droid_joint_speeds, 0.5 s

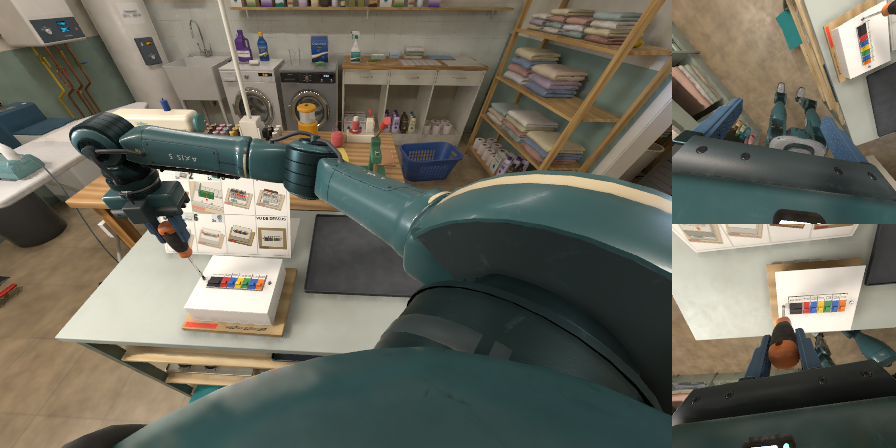R joints 80 11 -70 63 -107 100 88, 565 -58 263, 1 1 -100, -63 -77 -1, 32. L joints 121 45 -86 115 -58 104 -105, 341 161 463, 0 1 -100, 0 -100 -1, 109. Torso joints 494. Base. Head -45 44. Camera 86 -58 625, 51 -51 -70, -71 -71 0

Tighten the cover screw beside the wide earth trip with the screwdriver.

[0.03, 0.00, 0.03, 0.02, 0.00, 0.04, 0.40, 1.00, 0.00, 0.00, 0.00, 0.01, 0.00, 0.00, 0.01, 0.01, 0.000, 0.000, 0.000, 0.000, 0.00, 0.00]
